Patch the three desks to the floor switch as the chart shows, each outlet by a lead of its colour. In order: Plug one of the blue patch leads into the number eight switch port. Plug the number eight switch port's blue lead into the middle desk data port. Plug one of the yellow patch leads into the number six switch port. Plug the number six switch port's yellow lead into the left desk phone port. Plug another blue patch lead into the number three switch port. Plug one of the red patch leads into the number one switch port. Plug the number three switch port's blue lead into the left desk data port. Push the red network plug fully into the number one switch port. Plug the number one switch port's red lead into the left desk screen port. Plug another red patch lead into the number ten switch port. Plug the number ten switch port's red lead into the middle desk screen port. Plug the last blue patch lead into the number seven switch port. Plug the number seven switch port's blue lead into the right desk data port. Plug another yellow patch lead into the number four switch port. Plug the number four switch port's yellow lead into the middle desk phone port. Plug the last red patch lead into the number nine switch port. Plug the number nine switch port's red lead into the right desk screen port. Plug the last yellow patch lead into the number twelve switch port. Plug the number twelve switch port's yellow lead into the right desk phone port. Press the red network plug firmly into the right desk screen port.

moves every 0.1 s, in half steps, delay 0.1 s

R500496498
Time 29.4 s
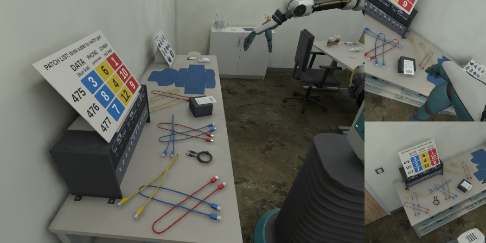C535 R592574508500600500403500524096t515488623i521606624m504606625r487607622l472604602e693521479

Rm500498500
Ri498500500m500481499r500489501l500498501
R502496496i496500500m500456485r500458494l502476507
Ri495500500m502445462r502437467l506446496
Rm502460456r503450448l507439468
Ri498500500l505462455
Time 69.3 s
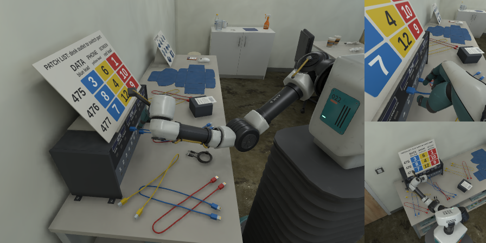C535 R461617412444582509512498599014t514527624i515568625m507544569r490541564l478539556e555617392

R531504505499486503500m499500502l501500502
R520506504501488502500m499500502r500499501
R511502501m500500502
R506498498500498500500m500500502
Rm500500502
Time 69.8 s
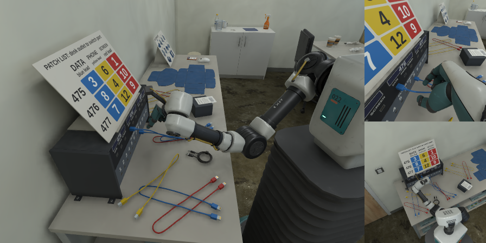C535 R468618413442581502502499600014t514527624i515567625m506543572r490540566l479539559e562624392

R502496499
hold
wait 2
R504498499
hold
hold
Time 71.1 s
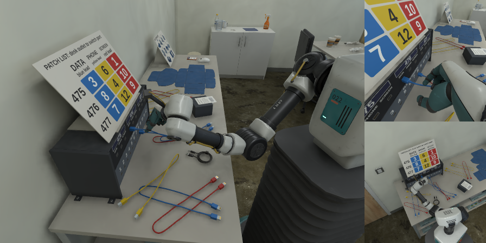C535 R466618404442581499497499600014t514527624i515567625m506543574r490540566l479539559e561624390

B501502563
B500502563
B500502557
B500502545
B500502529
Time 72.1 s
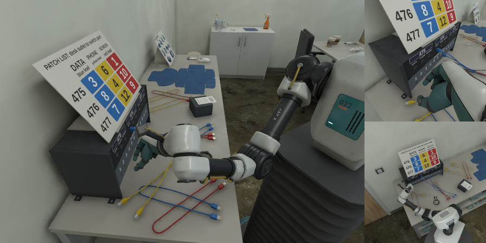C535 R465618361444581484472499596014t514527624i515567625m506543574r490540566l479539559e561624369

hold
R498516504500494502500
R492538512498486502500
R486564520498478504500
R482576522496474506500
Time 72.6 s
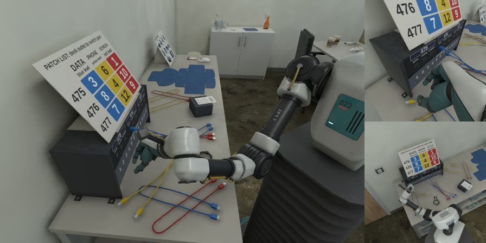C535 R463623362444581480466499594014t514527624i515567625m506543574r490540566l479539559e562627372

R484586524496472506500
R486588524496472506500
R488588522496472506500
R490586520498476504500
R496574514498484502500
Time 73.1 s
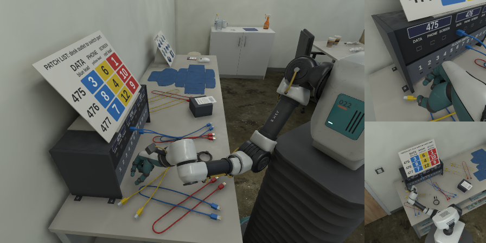C535 R459646367447577464444500583014t514527624i515567625m506543574r490540566l479539559e568638389

R500558506498492502500
R502540502
R502526500
R502510498
hold
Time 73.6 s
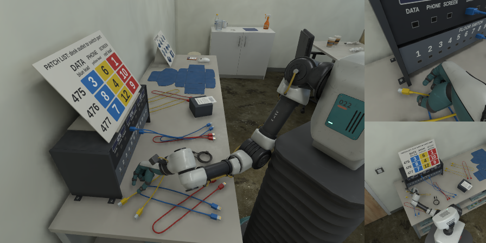C535 R458659369449576461439500579014t514527624i515567625m506543574r490540566l479539559e571642396

hold
hold
R516480512506496500500
R532462528512490498500
R550442544516484496500
R560432552520482496500
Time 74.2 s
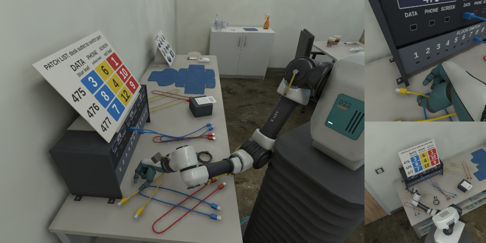C535 R461656371450578462437498578014t514527624i515567625m506543574r490540566l479539559e573643397

R566432560522482494500
R564438566522482494500
R554450562518484494500
R542464550516488494500
R532476536512492496500
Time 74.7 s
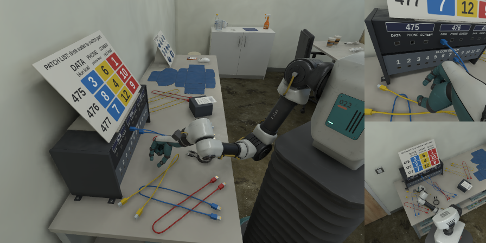C535 R476642387459586469426488566014t514527624i515567625m506543574r490540566l479539559e578646412

R522484522508496498500
R512490510
hold
hold
hold
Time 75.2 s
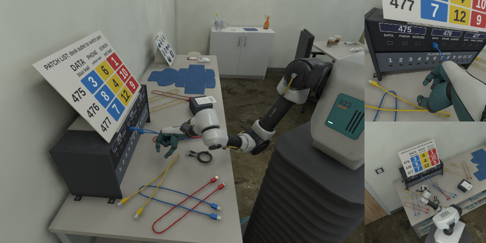C535 R481638393462589473423486562014t514527624i515567625m506543574r490540566l479539559e578645419

hold
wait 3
B503503503
B510511513
B519523526
R498498488 B528534538
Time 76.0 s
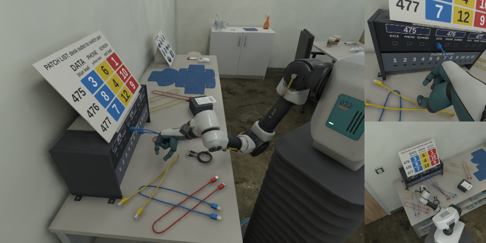C535 R480638387463588472421486560014t514527624i515567625m506543574r490540566l479539559e577645415

B534541544
B536544547
B532540543
B526532536
B518521524
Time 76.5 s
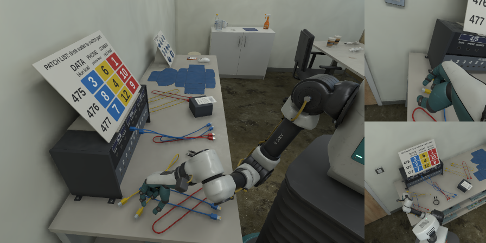C535 R477639332468589467413486547014t514527624i515567625m506543574r490540566l479539559e569646379

B508510511
B506505508
B514510516
B526519527
B535526537
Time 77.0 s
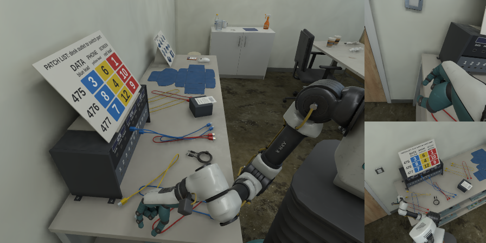C535 R478638317470588464410486541014t514527624i515567625m506543574r490540566l479539559e566645367

B540531543
B542533546
B539531542
B533526536
B524518527
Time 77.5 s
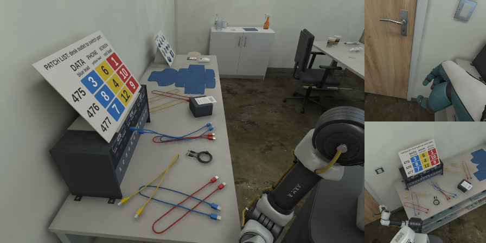C535 R480639264476589461405486527014t514527624i515567625m506543574r490540566l479539559e560646330

B513509515
hold
hold
hold
hold
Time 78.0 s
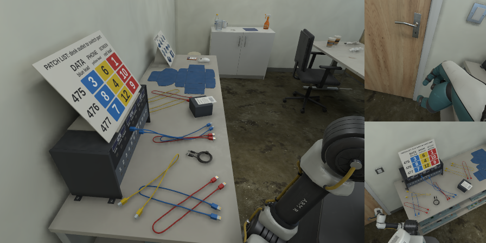C535 R482638255477588459404486523014t514527624i515567625m506543574r490540566l479539559e559645320

hold
hold
hold
hold
hold
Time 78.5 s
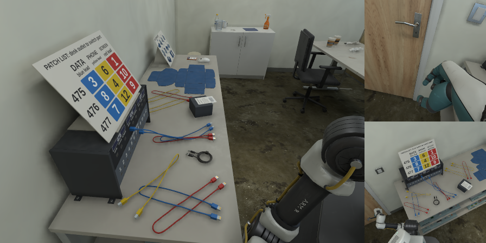C535 R482639254477589460404486523014t514527624i515567625m506543574r490540566l479539559e559645319

hold
E498500
E483500
E455500
E421500
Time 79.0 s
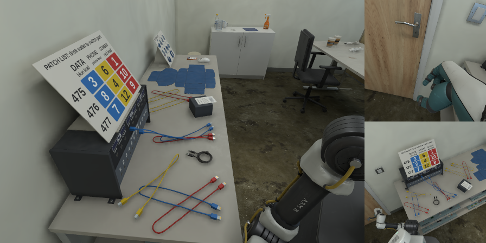C535 R482638254477589460404486523014t514527624i515567625m506543574r490540566l479539559e559645319

E391500
E372500
E367500
E379500
E405500
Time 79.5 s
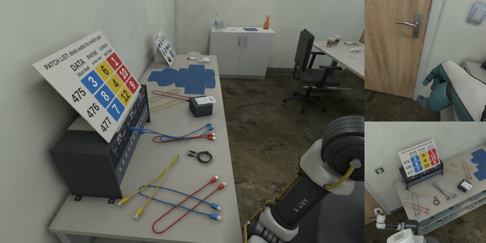C535 R482638254477589459404486523014t514527624i515567625m506543574r490540566l479539559e559645319

E441500
hold
hold
hold
hold
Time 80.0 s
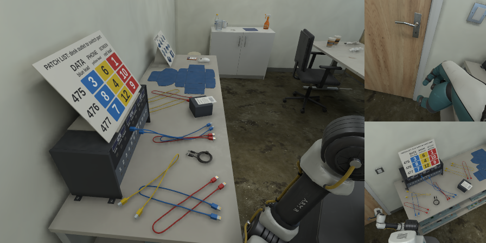C535 R482638254477589459404486523014t514527624i515567625m506543574r490540566l479539559e559645319

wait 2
R493504513507504496500
R480512528515506495500
R465518547524510490500
R458522559530514487500
R455522567533516486500
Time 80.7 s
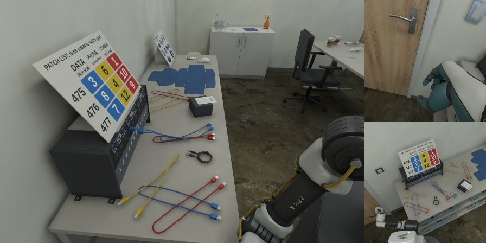C535 R478641259479593469404487526014t514527624i515567625m506543574r490540566l479539559e554644322

R456522569533516486500
R457520571533516486500
R456518573532516484500
R455516576532516484500
R457512580530516485500
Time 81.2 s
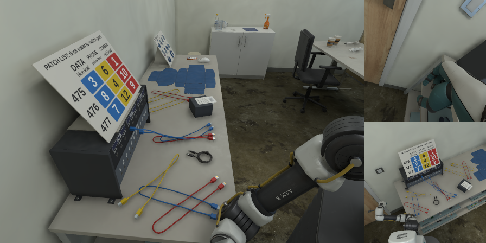C535 R467648279490600499407491536014t514527624i515567625m506543574r490540566l479539559e540637327

R459510583530516483500
R459508588531516482500
R461504591529516481500
R462502595529516481500
R463498601529516481500
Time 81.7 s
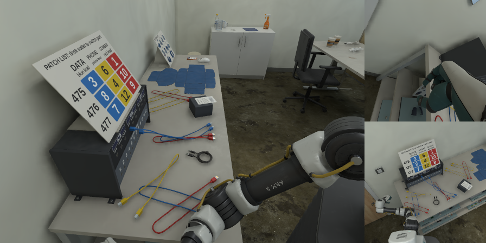C535 R456651302508596525412495547014t514527624i515567625m506543574r490540566l479539559e529628332

R468496601526516480500
R471492604524516481500
R478492603522516482500
R480490604522514482500
R483488605522514482500
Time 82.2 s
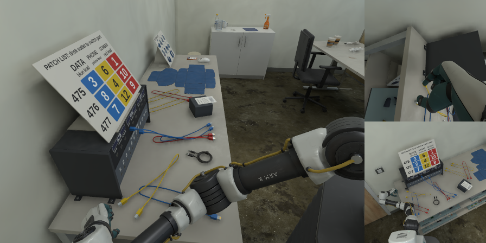C535 R448651329530585543419498559014t514527624i515567625m506543574r490540566l479539559e521619337

R488490606520514481500
R494496604518514482500
R498510581513512487500
R501526551510506493500
R502530521505502497500
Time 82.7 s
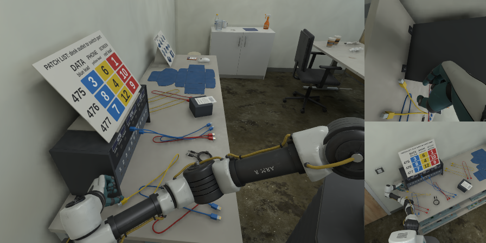C535 R445650355548571551427501568014t514527624i515567625m506543574r490540566l479539559e517613339

R504526504
R505516502i499504501r500501501
hold
Ri499505501
hold
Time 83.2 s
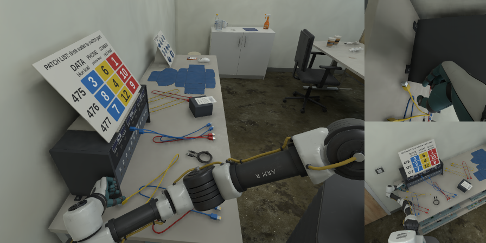C535 R445656357550569552428500569012t514527624i515564625m506543574r490540566l479539559e517614336

Ri499506501r500501501
R516502496500496500500
R536510487498486501500i499507502
R555516477498480501500
R565518470498474501500
R567522464500472500500i500497499
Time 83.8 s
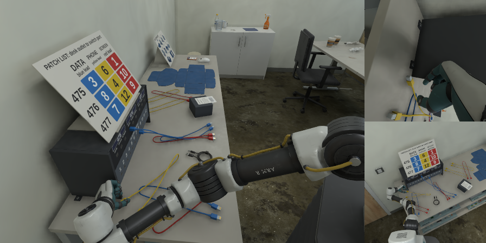C535 R450658355545570556422500563015t514527624i515570626m506543574r490541566l479539559e522617346

R561528465500470500500
R552532470500470500500t500501500i500496499
R533528481499480498500
R514518493t500504500i500495500
R504510498i500495500
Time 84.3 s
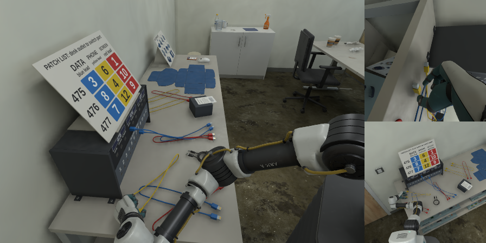C535 R463665349530569566409499542013t514527624i515567625m506543574r490541566l479539559e531620359

R501504497t501504500i501494500
R501500497t501504500i501494500
Ri500494500
Rt500504500i501494500
Rt500504500
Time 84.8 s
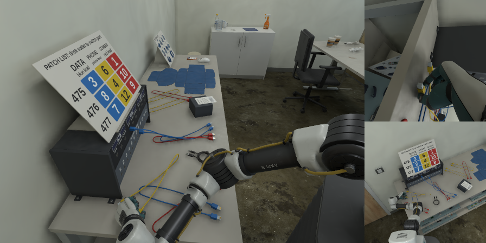C535 R463667348531569565409500542003t515533624i516559626m506543574r490541566l479539559e532621358

Rt500505499i501494498r500500499
R502496499500498500500t501511496i502488495m500500497r500500497l500500498
R504490498500496500500t502517493i503483492
R504482498501492502500t502516494i503484493m500500497r500500497l501500497
R502476499501488502500t502517494i503483493m500500497r500500497
